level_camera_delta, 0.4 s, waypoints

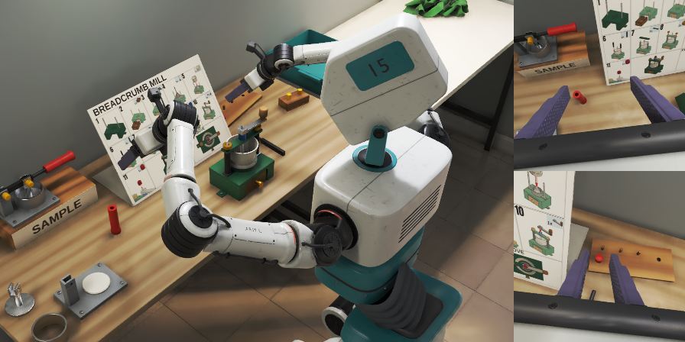R -52 1099 1710, -58 74 35, 52 0 85, 35. L -269 979 1240, -46 76 45, 69 0 72, 102. Base. Camera 1231, 1 64 77, 100 -2 0

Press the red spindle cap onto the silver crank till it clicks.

R498556508502499502500 L500500500 B500500500
